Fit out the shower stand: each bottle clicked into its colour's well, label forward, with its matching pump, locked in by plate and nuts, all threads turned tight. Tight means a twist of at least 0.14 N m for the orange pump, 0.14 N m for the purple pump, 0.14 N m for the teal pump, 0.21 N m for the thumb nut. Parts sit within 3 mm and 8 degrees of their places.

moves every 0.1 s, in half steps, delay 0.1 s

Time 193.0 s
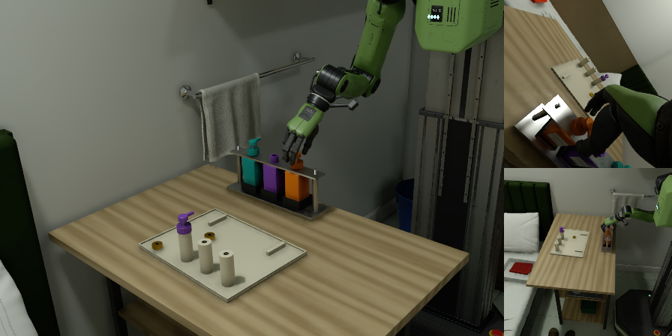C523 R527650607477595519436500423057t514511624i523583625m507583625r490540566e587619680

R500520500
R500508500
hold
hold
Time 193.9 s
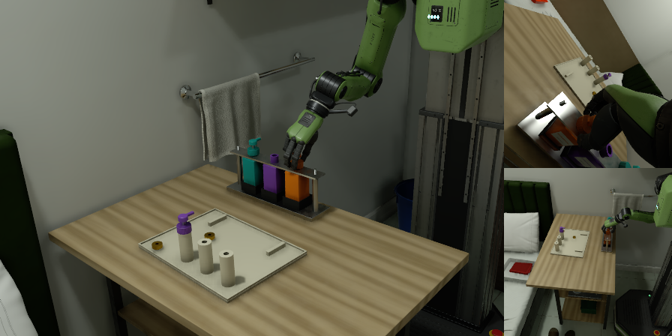C523 R527654607478596519436500423034t515522624i523572625m507572625r490540566e588619680

Rt500501500i501500500m499500500
Rt500502499i500496499m499497499
Rt501513497i499491498m499492497r500500498
Rt502523493i498485496m500486495r500500497
Rt502525492i498485496m500486495
Rt502526492i498484496m500486495r500500497
Rr500500497
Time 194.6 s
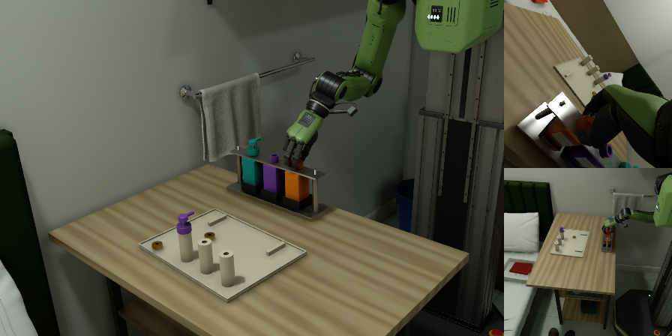C523 R527654607478596519436500423027t515527624i524568625m506568625r490541563e588619680

Rt502525491
Rr500500497
hold
hold
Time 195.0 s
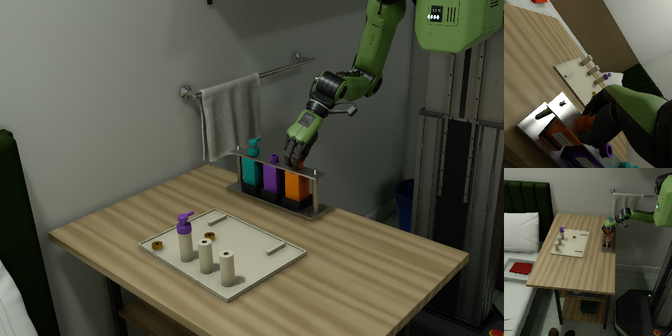C523 R527654607478596518436500423027t515527624i524568626m506569625r490541559e588619680

Rr500501498
R500500500496510495500
R498500501489526489500
R496500501485538484500t503525492r500501499
R495500504483544483500
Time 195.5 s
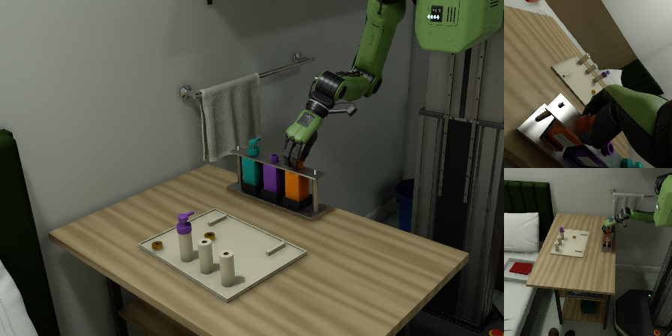C523 R527654607482597517430500429026t514527624i524568626m506569625r490542557e588619680

R495500504479544485500
R496500506477544486500t505523493i497487496m499487496r500501499
R499500507475544486500t506522493m499488496
R499500507473544487500t507521493i498488496
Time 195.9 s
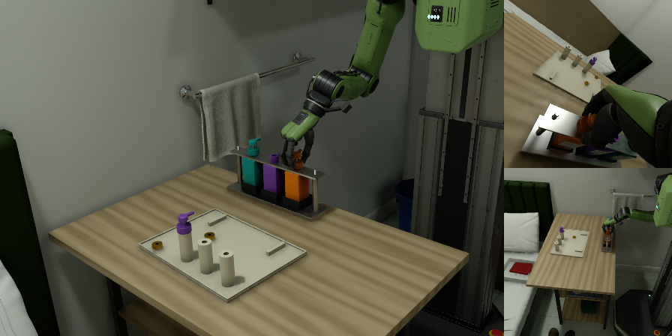C523 R527654607497600505412500453026t512526624i524567626m506568625r490543556e586618680

R499500509468544489500t508521494m500489497
R499502509460544490500t509523493
R501502508463536493500t509525492i497487496m500487496
R500500506479520496500
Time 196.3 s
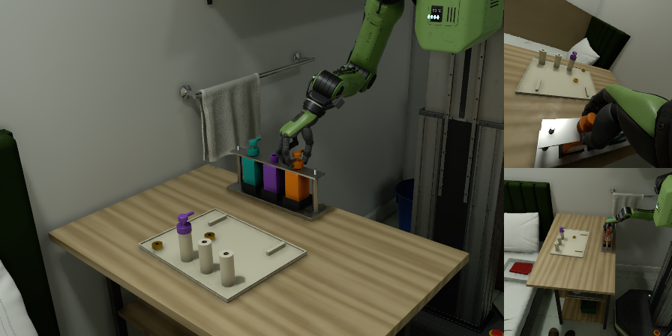C523 R527654607503598482402500482027t511526624i525567625m507568625r490543556e585615686

hold
Rt511525492
hold
hold
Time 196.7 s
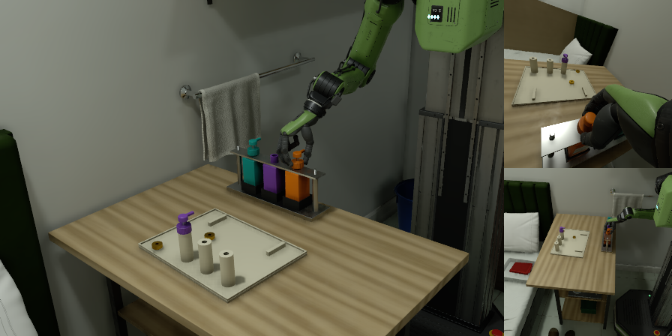C523 R527654608503596473400500490027t511526624i524567626m507568625r490543556e585613689

Rt506513497i499493498m499494498
Rt499500500i500499500m500499500
Rt500499500i500501500m500501500
Rt500497500i500503500m500502500
Rt501497500i500504500m500504500
Rt502493500i500509500m500508500r500499502
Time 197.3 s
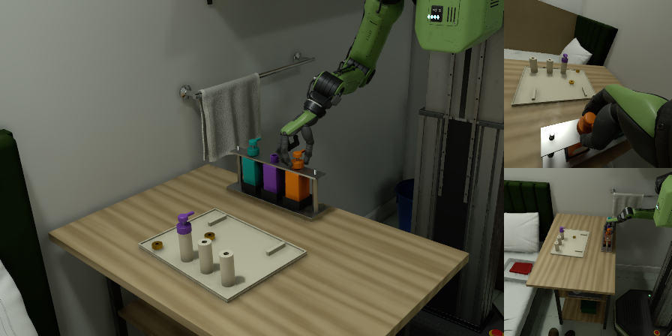C523 R527654608503596473400500491031t511523624i524569626m507570625r490543556e585613689

Rt503487500i499513499m500513500r500498506
Rt503489500m499510500r500497507
Rr500498506
Ri500502500r500499505
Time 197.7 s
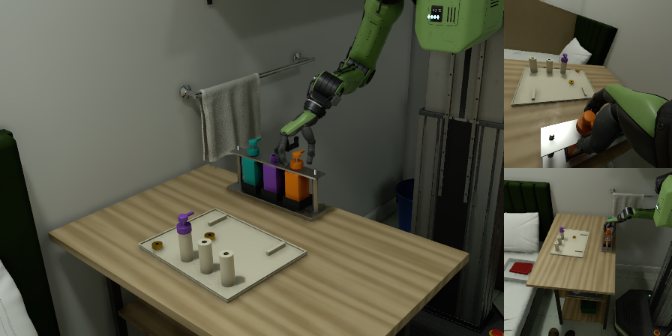C523 R527654608503596473400500491055t514512624i524582625m507582625r490541561e585613689

Rr500500503
hold
hold
hold
R500496500
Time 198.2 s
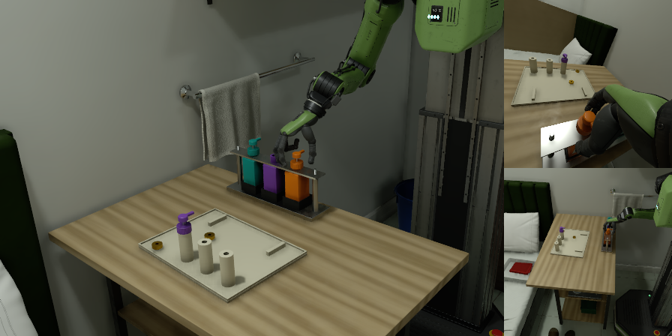C523 R527654608503596473400500491059t514510624i524584625m506584625r490540565e585613689

R500484500r500500501e500486500
R500468500e500468500
R500454500e500456500
R500444500e496454500
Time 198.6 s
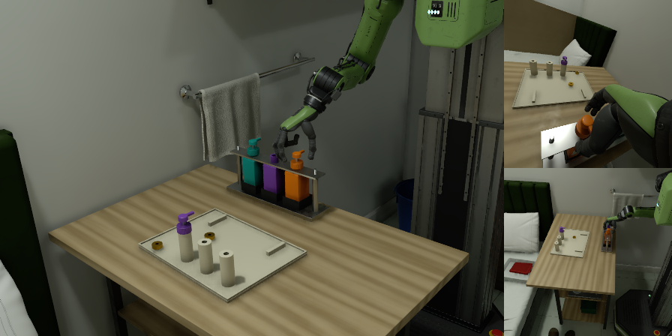C523 R527649608503596473400500491059t514510624i524584625m506584625r490540566e585610689

R500446500e496454500
R500452500e500456500
R500456500e500456500
R500458500e502456499
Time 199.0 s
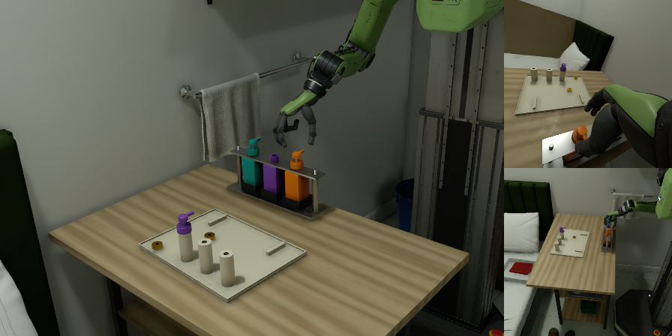C523 R527638608502596473400500491059t514510624i524584625m506584625r490540566e584600690

R500460500e502456499
R500470500e504460499
R500484500e504476499
hold
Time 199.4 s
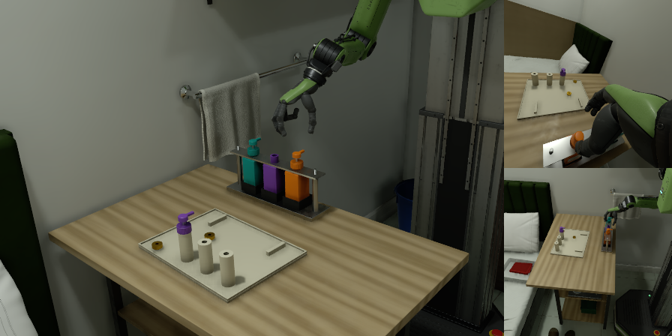C523 R527631608503596473400500491059t514510624i524584625m506584625r490540566e585591689

hold
B500500501
B500500509
B500500524
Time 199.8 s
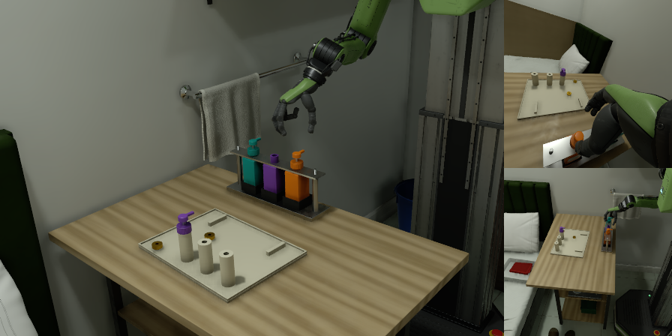C523 R527631607503596473400500491059t514510624i524584625m506584625r490540566e585590689

B500500543
R500500496 B500500557
B500500565
B500500566
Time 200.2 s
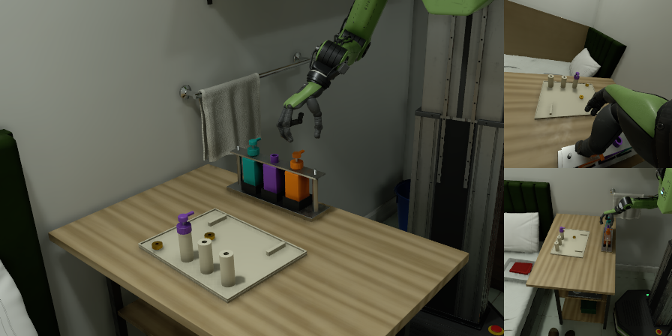C523 R531631593506596473402500478059t514510624i524584625m506584625r490540566e579591683

B500500561
B500500550
B500500533
B500500515
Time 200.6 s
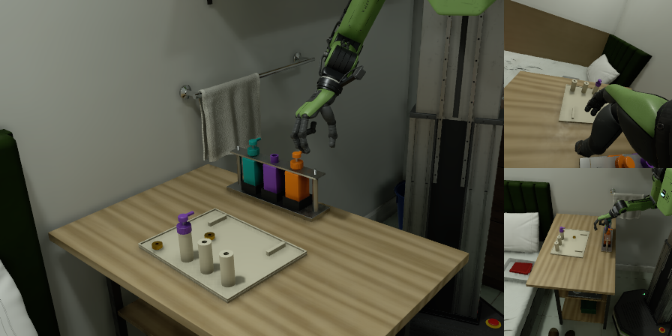C523 R538631575511596475407500462059t514510624i524584625m506584625r490540566e571591671

R499500503
hold
hold
hold
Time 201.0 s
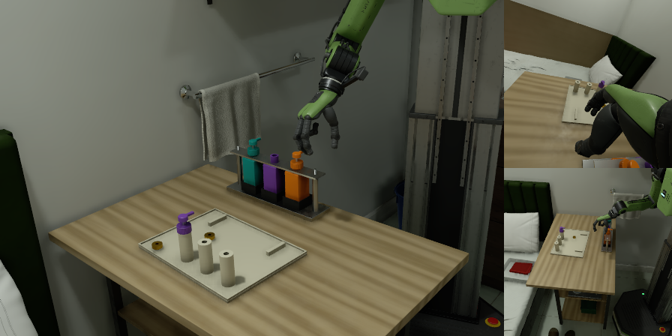C523 R539631574511596475408500461059t514510624i524584625m506584625r490540566e569590670

hold
R496504512503496503500t501497500i500504500m500504500
R489510532507490508500t501494500i500507500m500507500
R483518554513484512500
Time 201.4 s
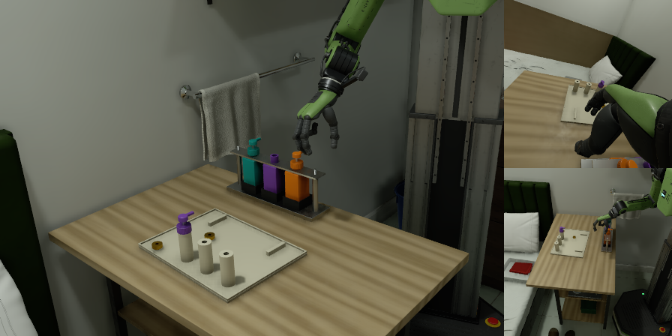C523 R538632576510597477409499460062t515508624i524586625m506586625r490540566e569590671

R477522572519478514500
R473526584523472514500
R471528589525468514500
R471530585524470512500
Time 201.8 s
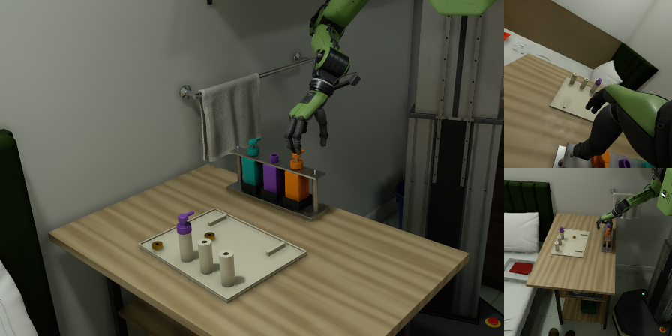C523 R533637592503600491417497444071t515504624i524590625m506590625r490540566e559577682

R474526575523474508500
R479522556517482504500
R484516536510488503500
R492508518505494502500
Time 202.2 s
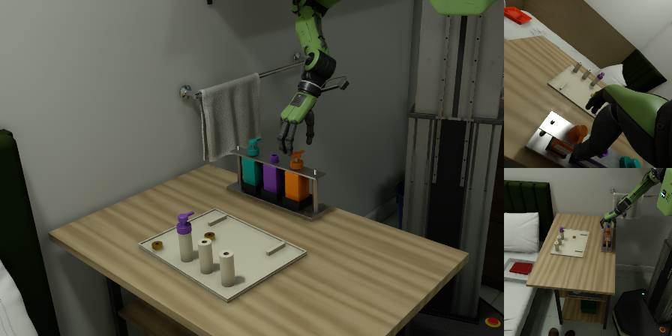C523 R527642606498600505428502431071t515504624i524590625m506590625r490540566e547561687

R498502505503498501500
hold
hold
R501508502t500502500i500497500m500497500
R499518503
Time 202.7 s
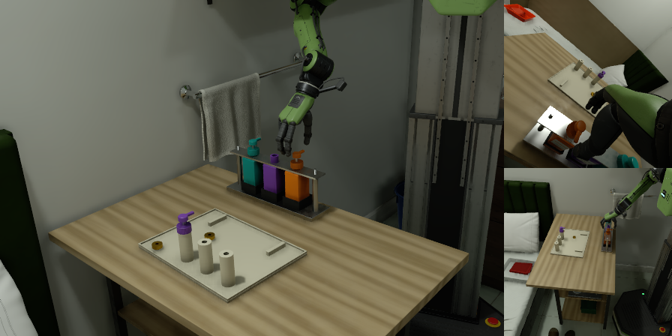C523 R527643607498600507429503430071t515504624i524590625m506590625r490540566e546559688

R498530501
R499540498
R499550498
R499552498
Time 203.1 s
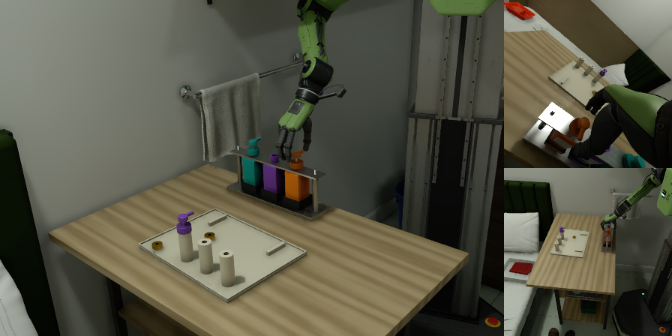C523 R526648608497600507429503430067t515506624i524588625m506588625r490540566e552565688

R502548499
R502538499
R499528498
R499520498
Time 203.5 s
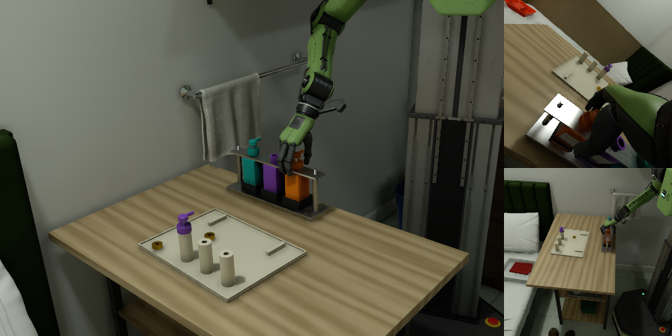C523 R527658608498600507429503430067t515506624i524588625m506588625r490540566e561574686

R500510500
hold
hold
hold
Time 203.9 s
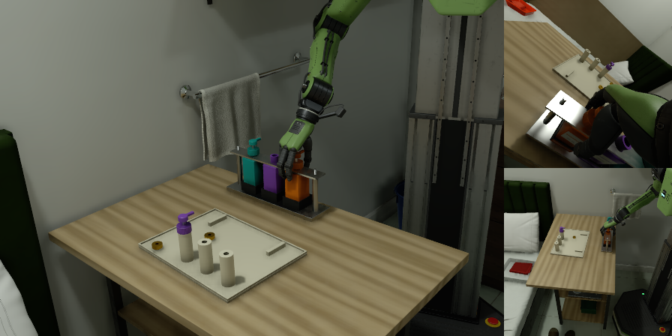C523 R527661608498600507429503430067t515506624i524588625m506588625r490540566e563577685

R499500498t500510500i500490500m500492500
R497500497501500502500t500514500i500487500m500488500
R497500497t500513500i500487500m500488500
Rt500500501i500501500m500500501
Rt500511499i499493499m500496499r500500498
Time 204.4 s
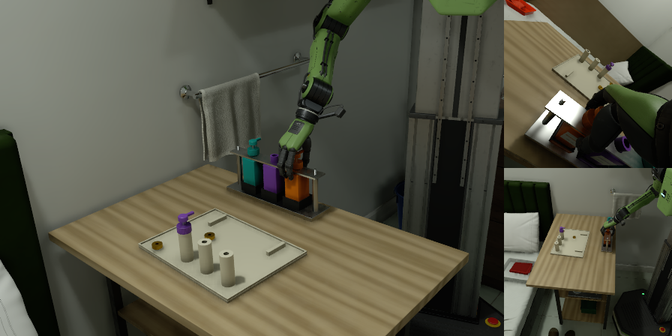C523 R526661607497600507429503430048t515516624i524579625m506579625r490540566e562577684

Rt502532492i498483497m499486495r500500497
Rt505549481i498474494m499476491r500500497
Ri498474493r500500497
Rt506548479i497470492m499473491r500500497
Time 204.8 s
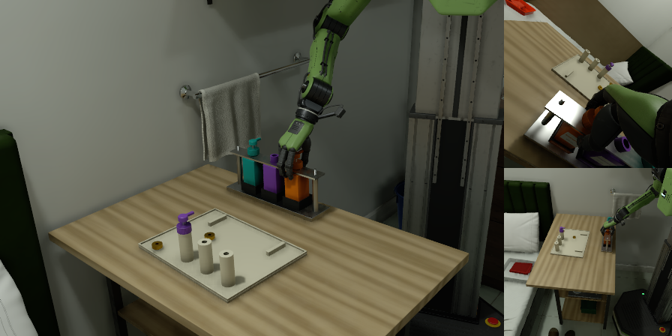C523 R526661607497600507429503430044t515519624i524578625m506578625r490540564e562577684

Rr500500497
Rt505547480m499474491r500500497
Rt505544482i498473493m500476492r500501497
Rt504540485i498476494m500479493r500501497
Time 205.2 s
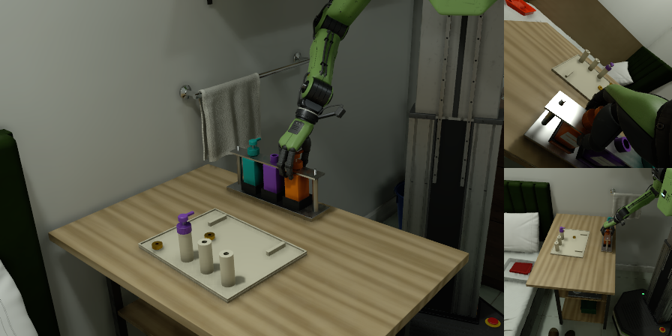C523 R526661607497600507429502430043t515519624i523577625m505577625r490540560e562577684

Rt503536488i499479495m500481494
Rt503532491i498480496m500483495r500501498
R503500503t503530491i498481496m500484495
R503498503t502529492r500501499
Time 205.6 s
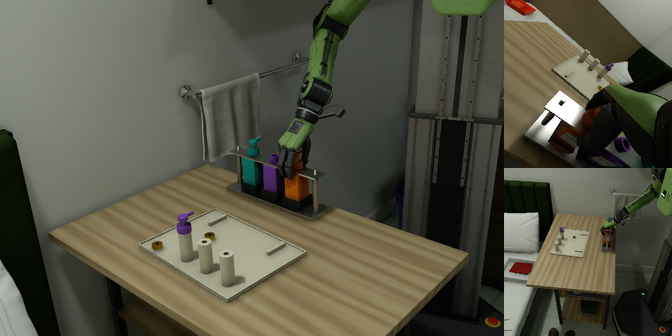C523 R526661607497600507429502430044t515518624i524577625m506577625r490542557e562577684

R505496502i499482496r500501499
R506496504t503534490i499479496m500482495
Rt503538488i498477495m500480494
Rt504539487m499480493
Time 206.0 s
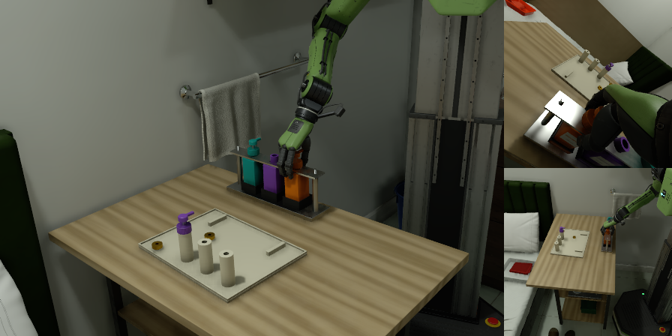C523 R526660607497600507429503430044t515518624i524577626m507577625r490543555e562576685

Rt504538487i497477494
hold
hold
R505496502500500500500
R505496502497498499500
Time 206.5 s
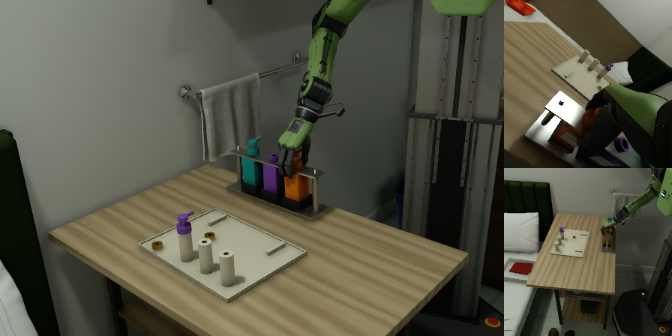C523 R526660607497600507429503430044t515519624i523577625m506577625r490543555e562576685

hold
hold
hold
R505502502502500499500
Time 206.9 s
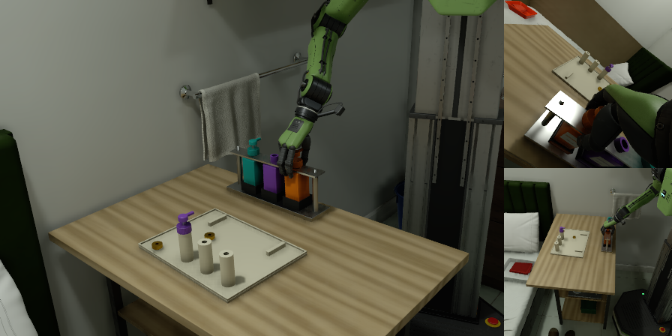C523 R526660607497600505430502429044t515519624i523577625m506577625r490543555e561575685

R506506504
R506512504
R508516503502500499500
R509522505
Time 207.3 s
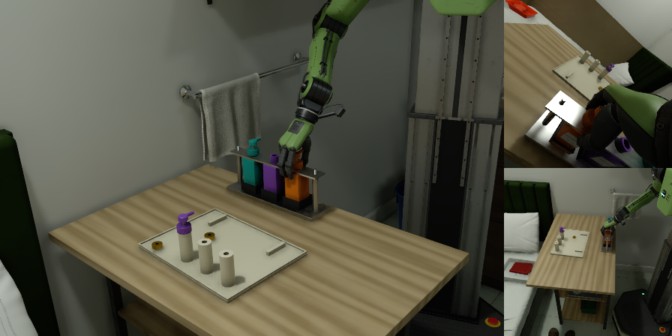C523 R526661607497600505430502429044t515519624i523577625m505577625r490543555e562576685

R509530507
R508534510t505540486
R507538512t506542485i499476495m501479494
R508538510t507544483i499475494m501477493
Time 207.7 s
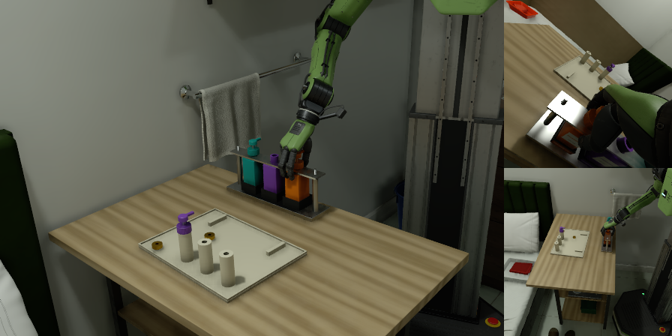C523 R527661607497600505430501429043t513519623i522577625m505577624r490543555e563577684

Rt507545482i499474494
R507538508
hold
hold
R506526509
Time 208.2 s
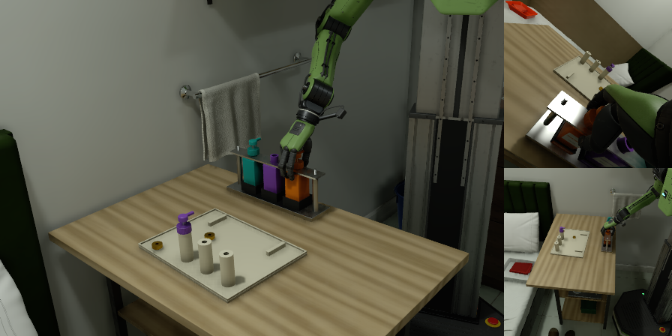C523 R527662607496600505430501429043t513519623i522577625m505577624r490543555e563578684

R503516507
R502506506
R502498506504502499500
R502498506t505545483i498475494
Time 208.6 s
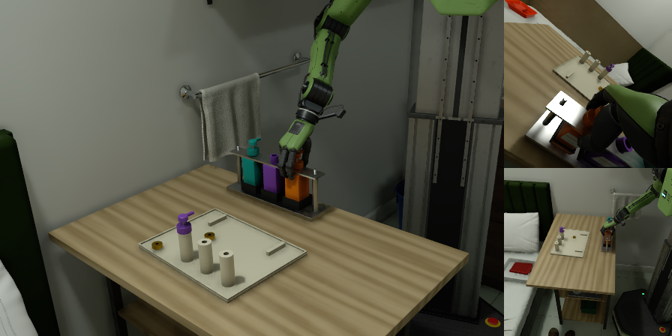C523 R526661607497600505430501429043t514518624i523577625m506577624r490543555e562577684

Rt505543484i498476494m499479493
Rt504541486i498478495m499480494
Rt504539487i498479495m499481494
Rt504537488
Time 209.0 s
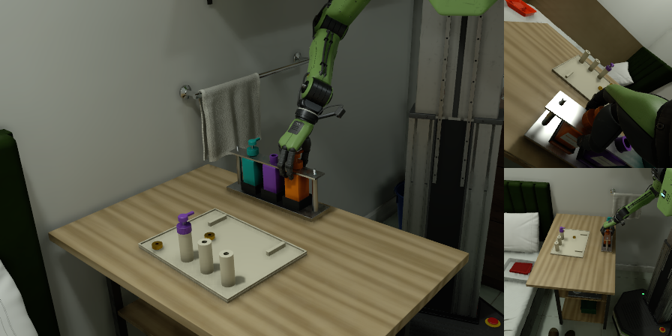C523 R526661607497600506429502429044t515518624i524577625m506577625r490543555e562577684

Rt504536489i498480496m499482495
Rt502528493i499485497m500486496
Rt501510498i500495499m500495499
Rt500499500i500501500m500501500
Rt500498500i499502500m500502500
